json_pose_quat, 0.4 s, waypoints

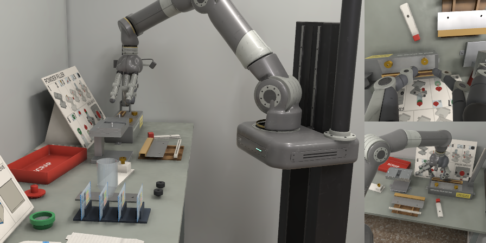R 408 -525 164, 3 4 -100, 49 87 5, 35, tips 0 -30 176, 30 124 158, 0 28 178, -30 124 158. Base. Camera 819 1273 493, -32 -92 -22, -94 33 2
{"arm": {"position": [0.408, -0.525, 0.164], "rotation": [0.008, 0.252, 0.967, 0.025], "gripper": 0.035, "thumb": [0.000, -0.030, 0.176], "index": [0.030, 0.124, 0.158], "middle": [0.000, 0.028, 0.178], "ring": [-0.030, 0.124, 0.158]}, "base": [0.000, 0.000, 0.000]}

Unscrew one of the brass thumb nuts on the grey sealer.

{"arm": {"position": [0.410, -0.523, 0.096], "rotation": [0.005, 0.252, 0.967, 0.022], "gripper": 0.036, "thumb": [0.000, -0.031, 0.176], "index": [0.030, 0.125, 0.157], "ring": [-0.030, 0.125, 0.157]}}
